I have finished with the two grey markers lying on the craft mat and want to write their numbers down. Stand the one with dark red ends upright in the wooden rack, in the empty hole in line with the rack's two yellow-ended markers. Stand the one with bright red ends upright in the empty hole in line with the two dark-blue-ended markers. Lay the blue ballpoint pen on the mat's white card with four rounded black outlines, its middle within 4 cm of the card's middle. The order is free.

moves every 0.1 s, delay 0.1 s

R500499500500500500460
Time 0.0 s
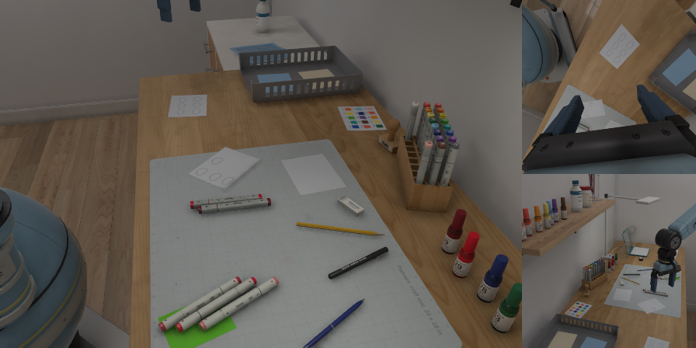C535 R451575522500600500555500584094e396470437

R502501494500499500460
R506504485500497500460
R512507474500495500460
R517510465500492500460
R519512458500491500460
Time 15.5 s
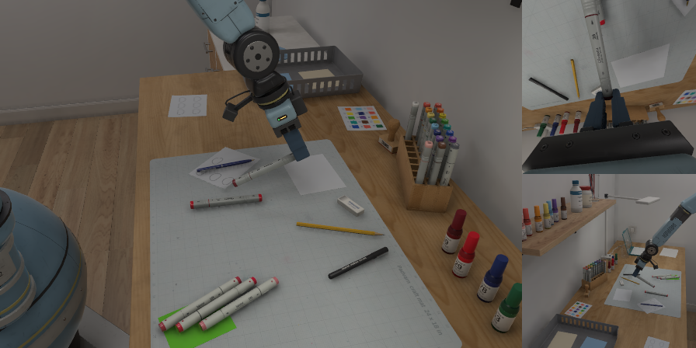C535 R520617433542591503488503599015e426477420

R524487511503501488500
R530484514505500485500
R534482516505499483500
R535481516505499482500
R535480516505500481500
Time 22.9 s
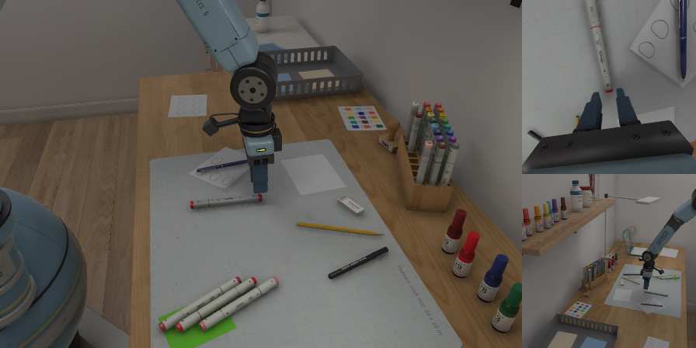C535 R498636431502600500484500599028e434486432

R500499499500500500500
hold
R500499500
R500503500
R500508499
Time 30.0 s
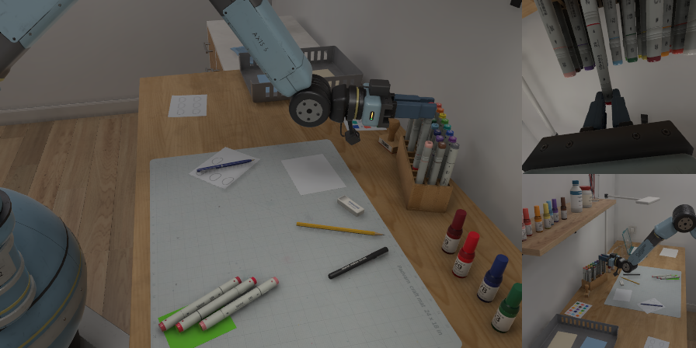C535 R582595438599500486514500599015e451510446

R499525500
R499524501
R500519500
R500513500
R500506500
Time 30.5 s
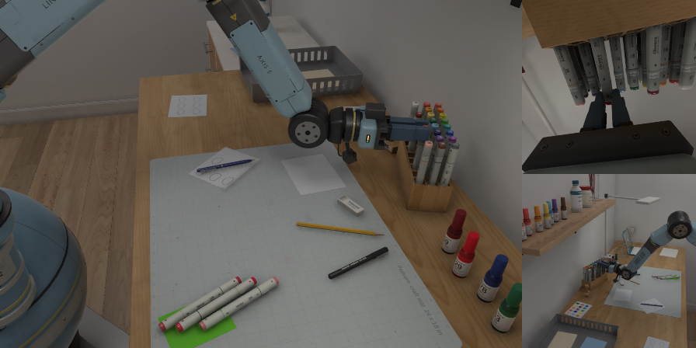C535 R582608438599500486514500599015e456519450

hold
hold
R499498500
hold
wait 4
R499498500500500500513
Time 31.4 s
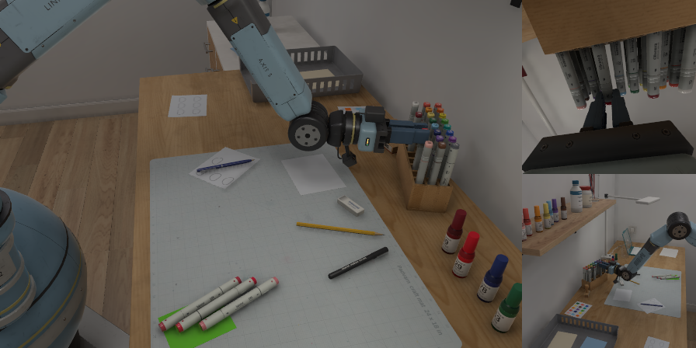C535 R582608438599500486514500599015e456519450

hold
hold
hold
R495498501
R488496502
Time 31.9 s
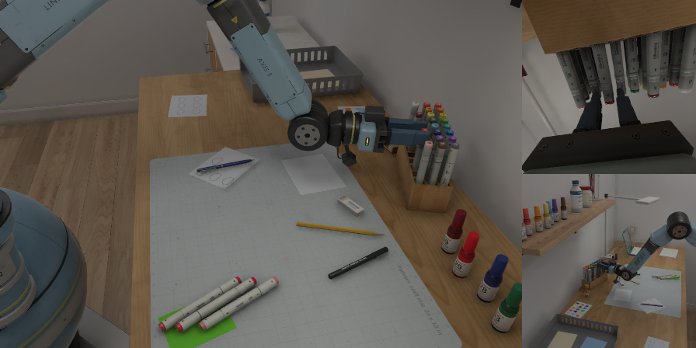C535 R581608438599500486514500599028e456519450

R477493504
R466491505
R460490506
R459490505
R465492505
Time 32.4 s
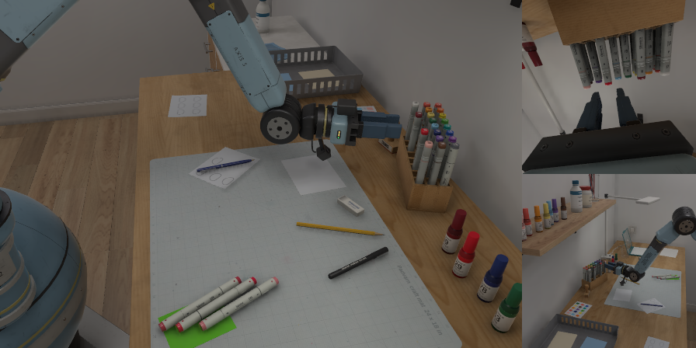C535 R566605441599501486514500599028e449511451

R474493504
R485496502
hold
hold
R500498500
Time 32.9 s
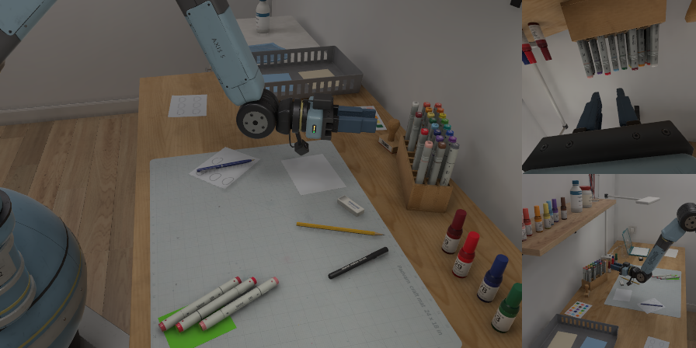C535 R556603442599500486514500599028e443506452

hold
hold
hold
hold
hold
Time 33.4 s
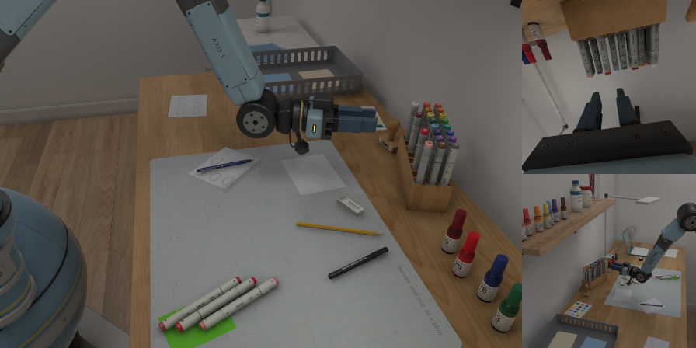C535 R556603442599500486514500599028e443506452

hold
hold
hold
hold
hold
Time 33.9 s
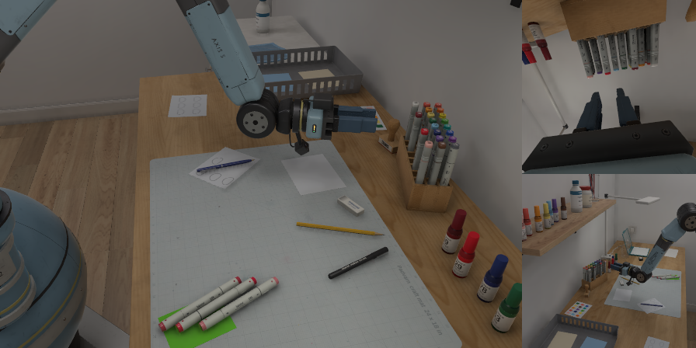C535 R556603442599500486514500599028e443506452

done
